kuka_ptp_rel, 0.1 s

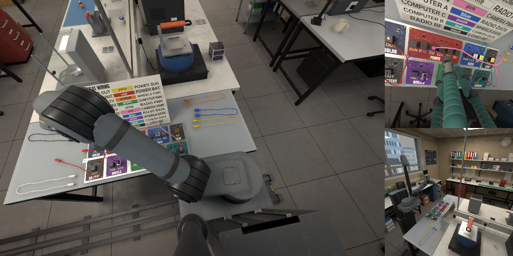R joints -85 28 42 91 -37 56 -3, 373 466 1047, 25 -13 -96, 83 -49 28, 33. Torso joints 892. Base. Camera 2 158 1706, 46 -8 -89, -17 -98 0

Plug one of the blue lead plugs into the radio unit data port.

PTP_REL {A1 3.01, A2 2.19, A3 -2.47, A4 4.09, A5 6.48, A6 -2.25, A7 -4.83}
